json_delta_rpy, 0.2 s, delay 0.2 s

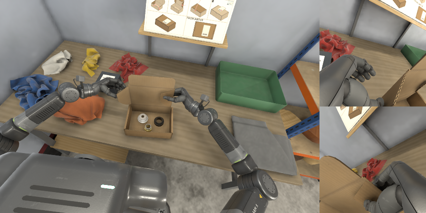R 588 -47 173, -4 98 -17, 100 3 -3, 4, tips 14 26 124, 21 45 124, 3 45 124, -12 47 122, -28 48 109. L 560 176 159, 4 -88 -47, -100 -5 0, 49, tips 14 -17 124, 21 -80 125, 4 -80 125, -12 -81 122, -28 -83 109. Base. Camera 133 -66 734, 55 6 -83, 19 -98 6

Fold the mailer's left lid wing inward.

{"right": {"grip": 0.00}, "left": {"position": {"x": 0.8, "y": -18.2, "z": 2.5}, "rotation": {"roll": 0.0, "pitch": 0.1, "yaw": 0.2}, "grip": 0.57}}
